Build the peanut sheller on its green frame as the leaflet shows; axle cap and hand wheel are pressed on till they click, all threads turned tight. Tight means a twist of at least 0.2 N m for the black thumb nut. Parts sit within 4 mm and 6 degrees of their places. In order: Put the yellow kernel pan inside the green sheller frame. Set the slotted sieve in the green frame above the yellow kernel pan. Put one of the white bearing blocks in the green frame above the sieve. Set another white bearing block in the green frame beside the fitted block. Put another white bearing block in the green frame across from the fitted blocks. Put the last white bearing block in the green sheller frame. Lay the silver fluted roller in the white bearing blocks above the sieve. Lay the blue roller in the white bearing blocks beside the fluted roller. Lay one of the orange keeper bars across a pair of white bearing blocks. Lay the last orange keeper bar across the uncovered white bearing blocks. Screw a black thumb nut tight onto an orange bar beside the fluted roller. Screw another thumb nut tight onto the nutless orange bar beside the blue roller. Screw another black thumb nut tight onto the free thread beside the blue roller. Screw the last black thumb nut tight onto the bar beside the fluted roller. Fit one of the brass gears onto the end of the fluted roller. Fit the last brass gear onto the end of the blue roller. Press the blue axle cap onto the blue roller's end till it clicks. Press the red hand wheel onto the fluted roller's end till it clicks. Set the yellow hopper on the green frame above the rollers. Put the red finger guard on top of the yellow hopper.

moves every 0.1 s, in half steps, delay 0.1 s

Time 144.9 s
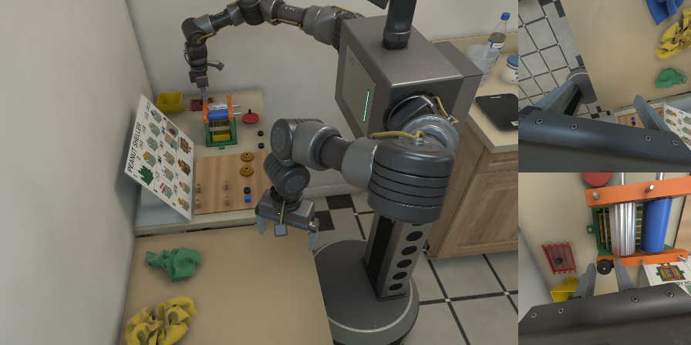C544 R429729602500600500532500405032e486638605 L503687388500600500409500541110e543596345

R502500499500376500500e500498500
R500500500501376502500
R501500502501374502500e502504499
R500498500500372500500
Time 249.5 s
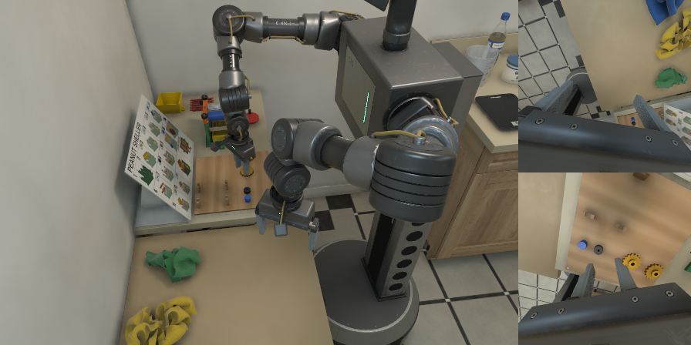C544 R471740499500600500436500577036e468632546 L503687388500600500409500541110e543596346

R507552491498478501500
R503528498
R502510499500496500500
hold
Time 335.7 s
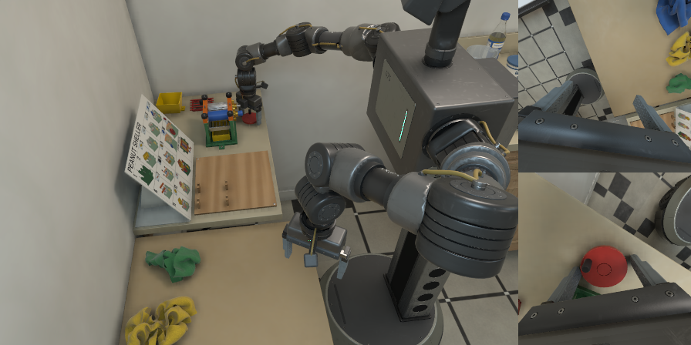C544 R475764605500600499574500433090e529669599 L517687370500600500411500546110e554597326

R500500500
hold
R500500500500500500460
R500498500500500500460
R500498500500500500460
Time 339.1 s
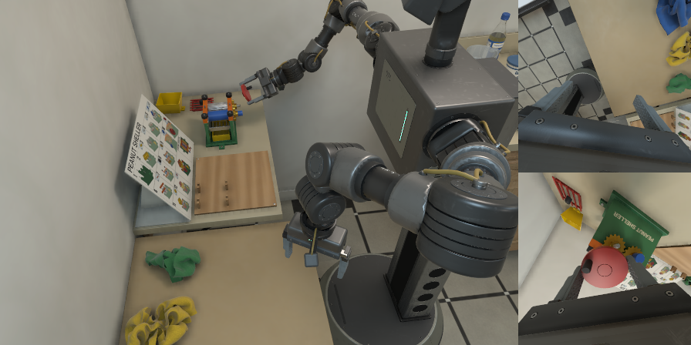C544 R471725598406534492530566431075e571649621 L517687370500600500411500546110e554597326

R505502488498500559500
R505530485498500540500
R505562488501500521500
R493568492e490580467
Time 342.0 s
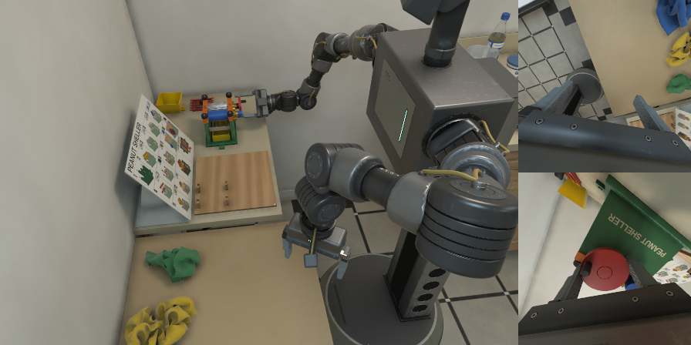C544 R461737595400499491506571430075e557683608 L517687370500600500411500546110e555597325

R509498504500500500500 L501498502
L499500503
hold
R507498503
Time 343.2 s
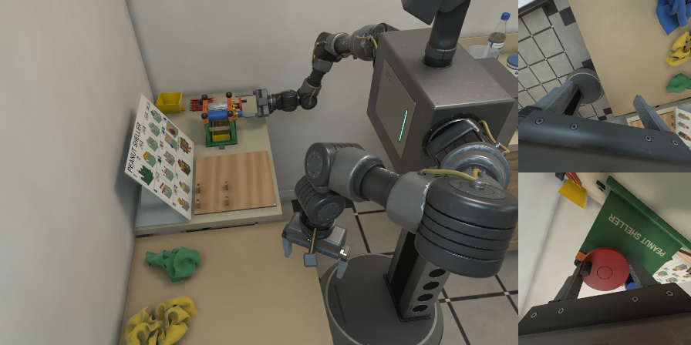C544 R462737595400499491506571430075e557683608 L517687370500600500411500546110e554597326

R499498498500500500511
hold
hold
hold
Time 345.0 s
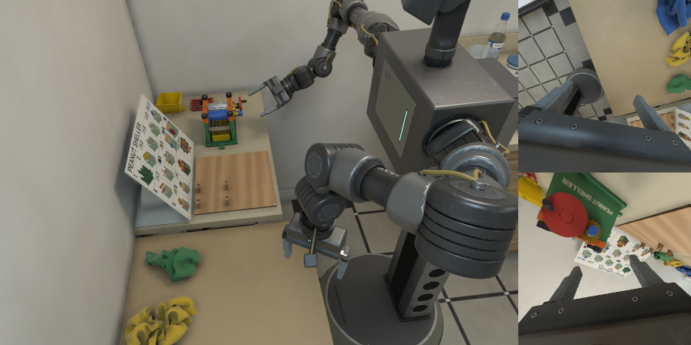C544 R482721573413537468549556433086e573648621 L517687370500600500411500546110e554597326

R511446421505488450500
R507448426506490452500 L498500501
R505450430508494455500
R504450432511498456500
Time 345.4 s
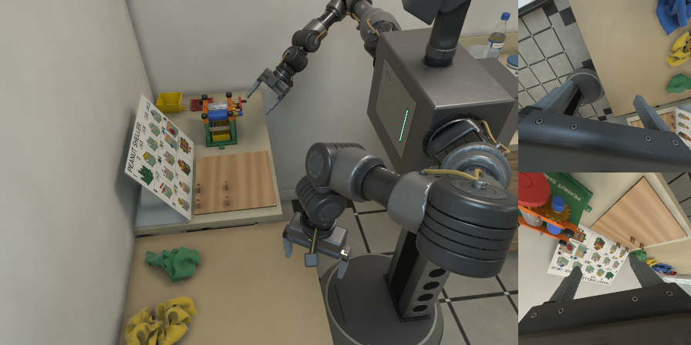C544 R484710556434564461571536439086e574641621 L517687370500600500411500546110e554597326

R505452439514500457500
R503456447514502464500e367520456
R501460455514502469500
R502462457514502473500 L502500499
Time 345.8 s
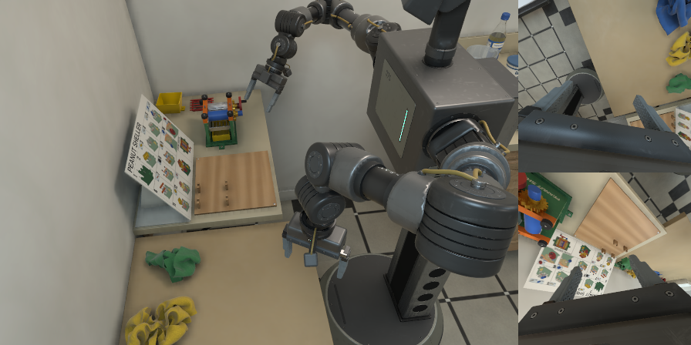C544 R485701543455582466579519442086e552648616 L517687370500600500411500546110e554597326

R505464457512504474500e398454446 Le503500498
R504462456514504473500e411410444
R504460456518504471500e417384435
R505458453519506473500e425384424
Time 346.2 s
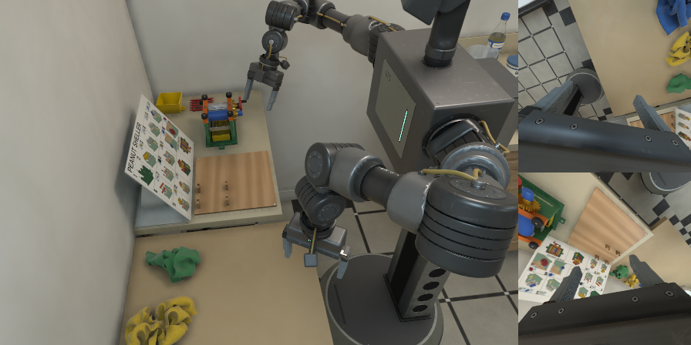C544 R486695536468591473580510441086e532640605 L517687370500600500411500546110e554597326

R505456450520506472500e431390415
R507454449523506472500e438388400
R505454450524506474500e447392392
R506460459522506478500e463414406
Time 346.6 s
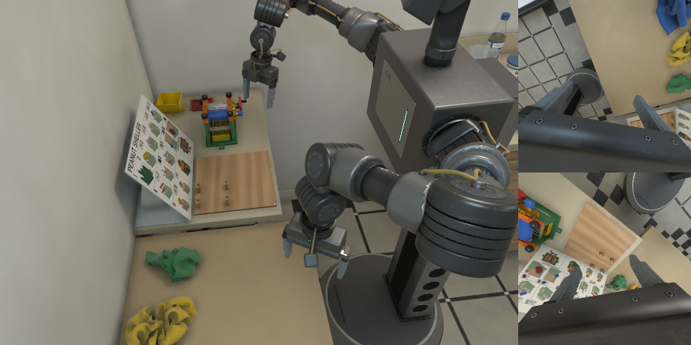C544 R487685525489599488579502439086e517617588 L517687370500600500411500546110e554597326

R503470470514506485500e477444430
R502486485508504493500e489472462
hold
hold
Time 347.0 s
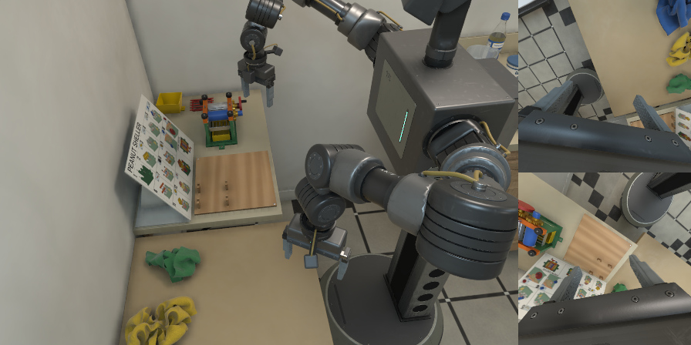C544 R487679518500600500577500436086e512604574 L517687370500600500411500546110e554597326

hold
hold
B500500496
B500500488
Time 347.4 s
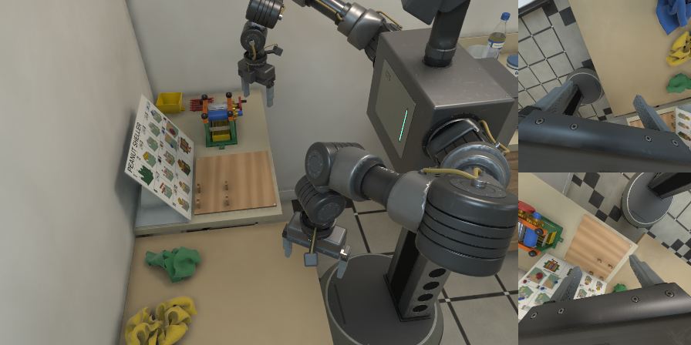C544 R488679518500600500577500436086e512604573 L517687370500600500411500546110e554597326

B500500477
R501500506 B500500467
L499498505 B500500456
B500500447
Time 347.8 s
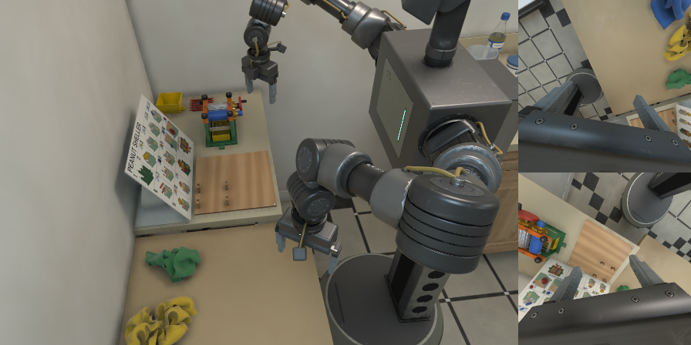C544 R491679525500600500573500432086e518604579 L512687375500600500414499551110e547597329

L499500503 B500500439
R501500502 B500500432
B500500426
B500500421
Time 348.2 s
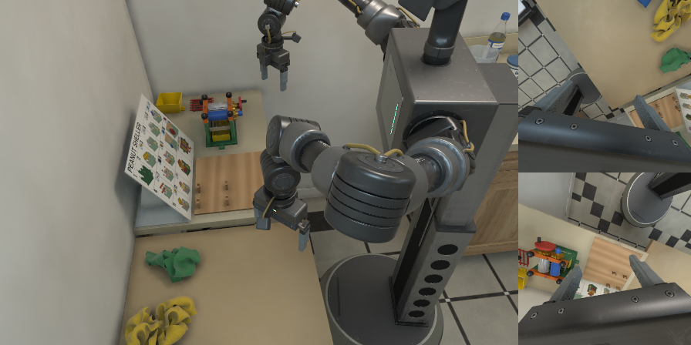C544 R501679541500600500563500422086e539604593 L500687390500600500422500563110e525597342

L500498504 B500500418
B500500415
B500500416
B500500418
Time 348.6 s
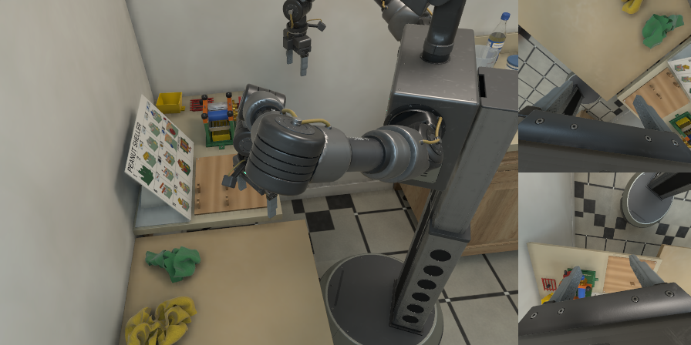C544 R525679567500600500540500408086e571604606 L484687422500600500441500581110e498597365

R502498499 B500500420
L501500497 B500500423
B500500430
B500500438
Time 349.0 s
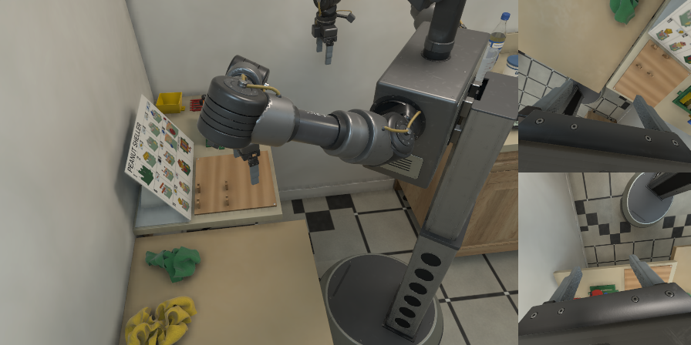C544 R551679584500600500518500402086e605604610 L478687452500600500461500592110e478597393

R499500498 L501500497 B500500445
B500500454
B500500463
B500500475
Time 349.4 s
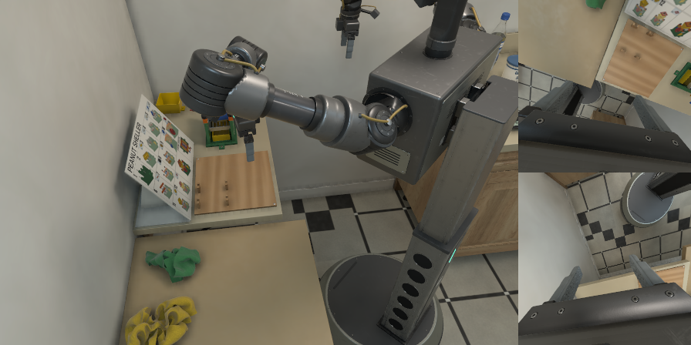C544 R571679592499600500502500400086e629604609 L478687473500600500477500597110e468597416

R496498498 L498500497 B500500485
B502500495
B510500500
L499500498 B522500501
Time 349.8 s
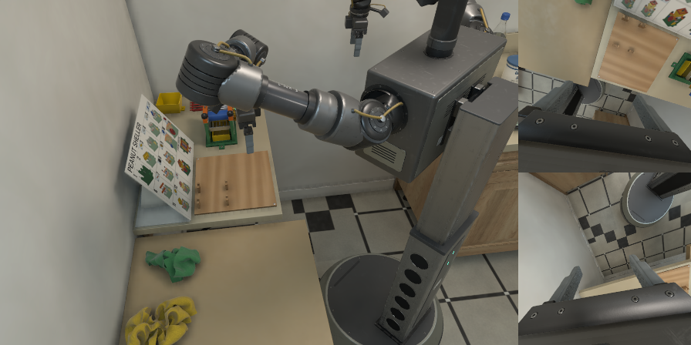C544 R578679593499600500496500400086e636604608 L478687480500600500482500598110e466597423

B536500501
B547500501
B557500500
B563500500
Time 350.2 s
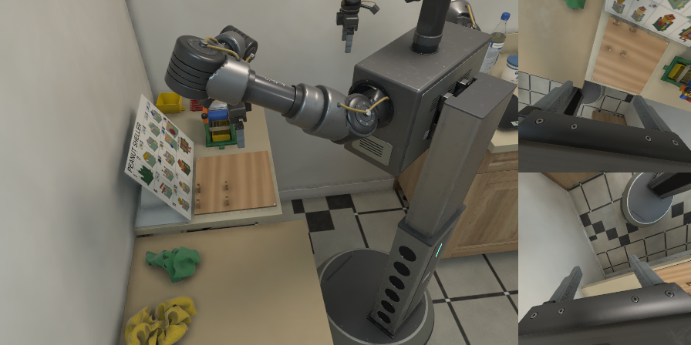C544 R571678600499600501497501400086e627604617 L472687486499600501482499598110e457597432

B565500500
B564500501
B561500500
R502500499 B554500500
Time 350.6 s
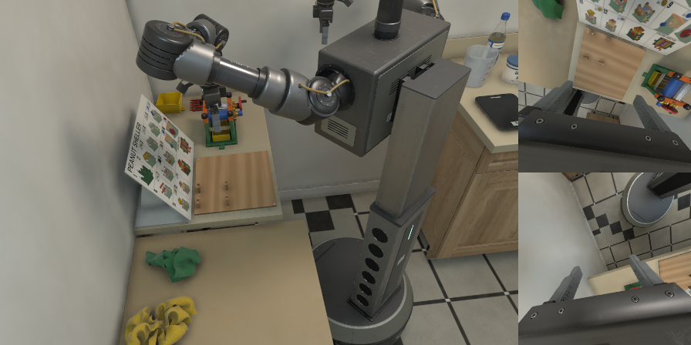C544 R550679622500600500497500400086e609604637 L451687509500600500482500598110e439597451

B546500500
B534500500
B521500500
B508500501
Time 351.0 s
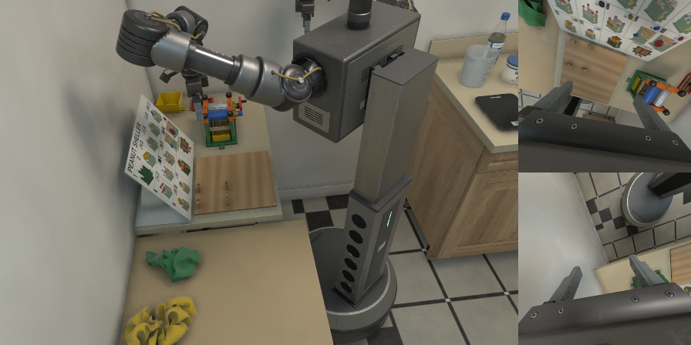C544 R536680637500600500497500400086e595604651 L437688524500600500482500598110e426597466

B501500507
B499500516
B500500528
R494502501 L495502499 B500500539
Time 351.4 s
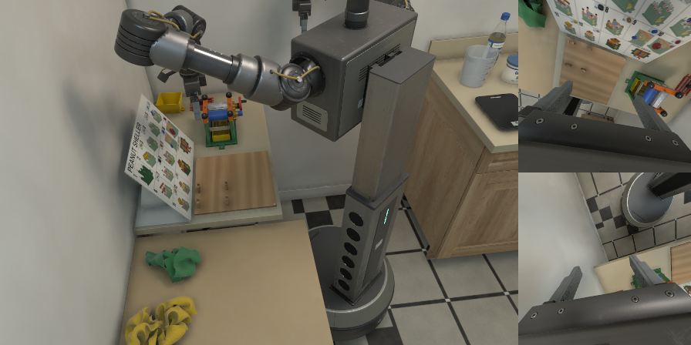C544 R534679638500600500498500400086e591604653 L436687523500600500481500598110e425597464

R491502501499498498500 L493504500 B500500549
B500500557
B500500564
L504498495 B500500571
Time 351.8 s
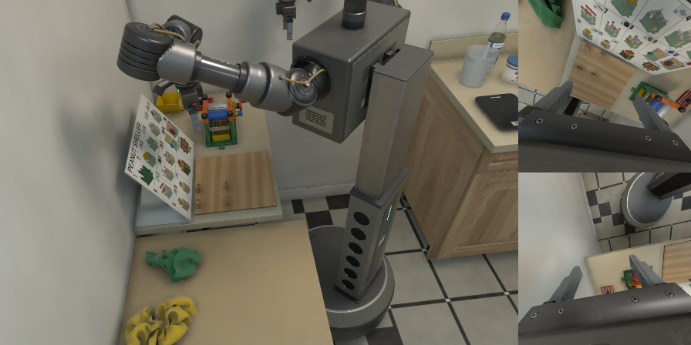C544 R515680632500600500513500401086e571604655 L435687504500600500467500594110e432597446

B500500575
R498500501 B500500580
B500500582
B500500583
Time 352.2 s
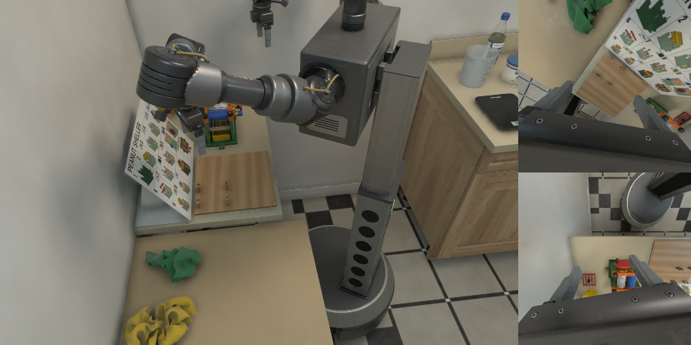C544 R491679618500600500534500406086e540604653 L440687476500600500447500585110e449597418

B500500584
B500500582
B500500577
B500500573
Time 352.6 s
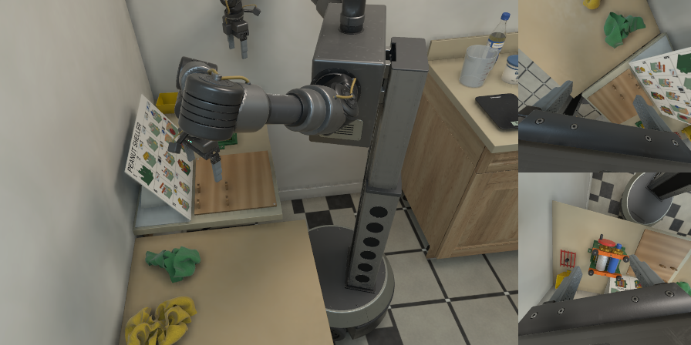C544 R469679599500600500553500415086e506604642 L449687449500600500431500572110e474597393

B500500567
B500500558
B500500550
B500500542
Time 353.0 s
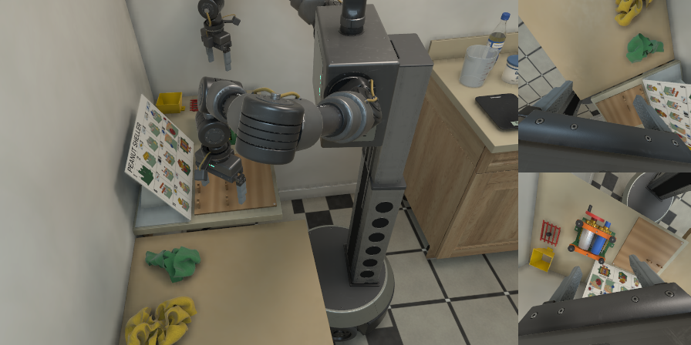C544 R451679575500600500570500429086e481604628 L466687425500600500416500555110e498597377

R502500503 B500500531
L499498503 B500500521
L498498504 B500500509
R500500504
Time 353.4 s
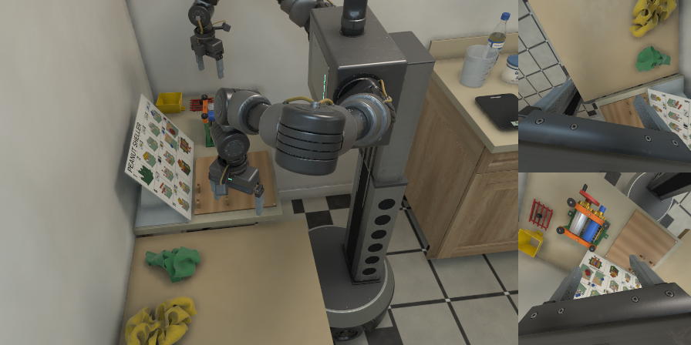C544 R446679564500600500577500436086e470604619 L474687415500600500411499546110e512597371

hold
R501500502
hold
hold
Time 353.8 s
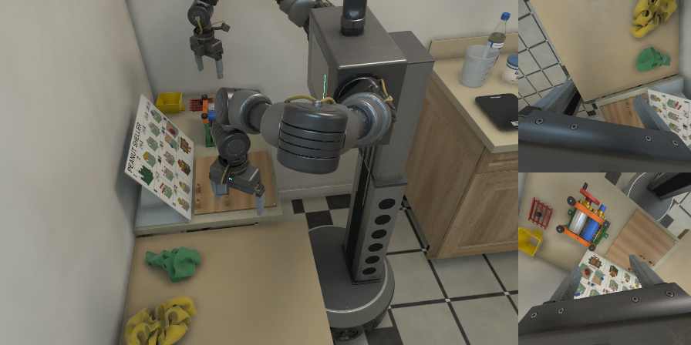C544 R446679564500600500577500436086e470604619 L474687415500600500411500546110e512597371

hold
hold
hold
R488506519498494501460e509496511
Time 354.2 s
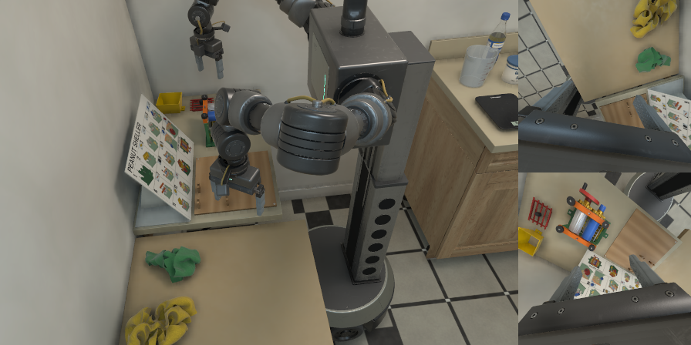C544 R446679564500600500577500436086e470604619 L474687415500600500411500546110e512597371

R475516536499486503460e518494522
R460538558498482504460e522496529
R451558574499482505460e520502530
R442570583499480505460e514522536
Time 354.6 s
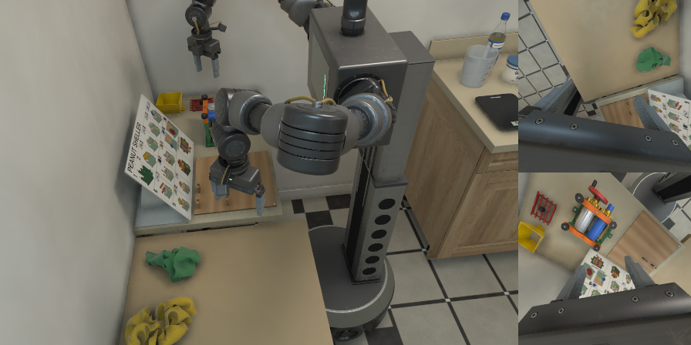C544 R441683570499600499582500443063e473603622 L475687415500600500411500546110e512597371

R440574587500478507471e507540535
R437576586500476507500e504556537
R438576588500476507500
R440578587501476509500
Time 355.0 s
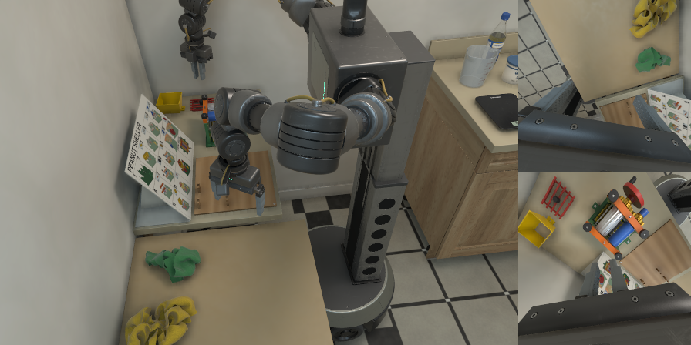C544 R429697587495600498589503455020e475610629 L474687415500600500411500546110e512597371

R440576587502476508500
R440576587502476508500e493562516
R440576587504476507500e491570512
R438578588505476509500e490568506
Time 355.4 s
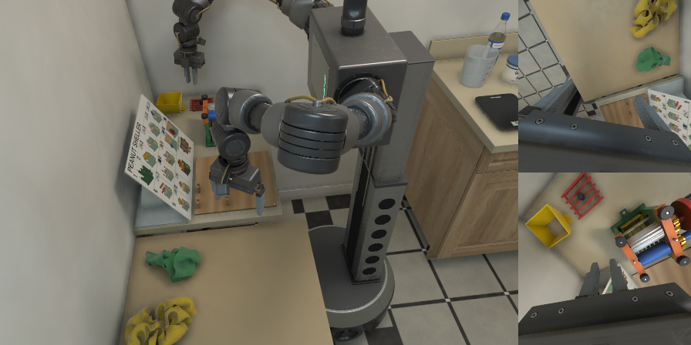C544 R419711602492600497595507469020e474621633 L474687415499600500411500546110e512597371

R438578588505478509500e480564491
R442576586504480507500e479560484
R444572578504480507500e473564479
R451566566506482506500e471568471
